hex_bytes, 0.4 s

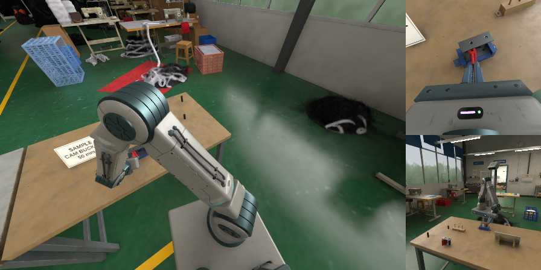R -359 608 368, -15 68 71, 97 -4 24, 3. Base. Camera 665, 0 75 66, 100 0 0

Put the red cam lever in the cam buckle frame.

8307F785E82C8A182AFFF800800800
